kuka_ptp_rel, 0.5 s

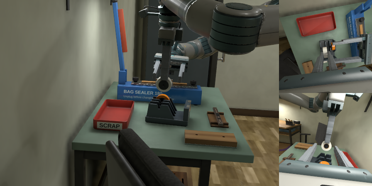R joints 51 43 -68 113 -72 22 -50, 561 31 150, 18 97 -19, 98 -17 6, 76. L joints 84 30 -76 107 89 -94 65, 575 81 167, 1 -15 -99, -18 -97 14, 17. Torso joints 676. Base. Camera 677 1210 412, -2 -96 -26, -100 1 4

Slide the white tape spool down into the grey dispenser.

R: PTP_REL {A1 -0.37, A2 3.14, A3 2.67, A4 1.87, A5 2.84, A6 1.98, A7 -0.91}
L: PTP_REL {A1 0.54, A2 -3.34, A3 -3.05, A4 -2.39, A5 -2.34, A6 -2.80, A7 -0.14}
L: GRIP(9.2)
